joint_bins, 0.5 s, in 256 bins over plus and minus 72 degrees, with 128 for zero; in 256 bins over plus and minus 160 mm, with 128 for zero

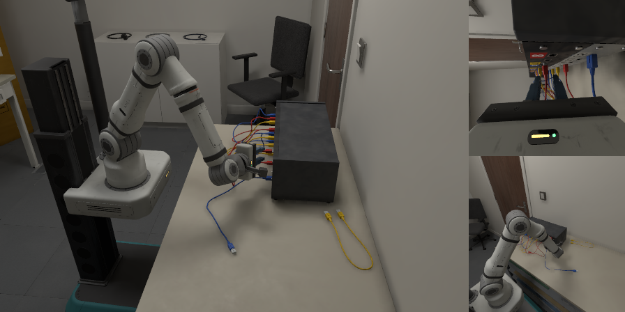R joints 26 30 121 83 80 -67, 549 7 116, 40 89 -21, 2 -24 -97, 24. Torso joints 370. Base. Camera 629 -1067 745, -13 85 -51, 99 15 -1

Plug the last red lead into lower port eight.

113 103 124 86 85 151 55 128 128 128 128
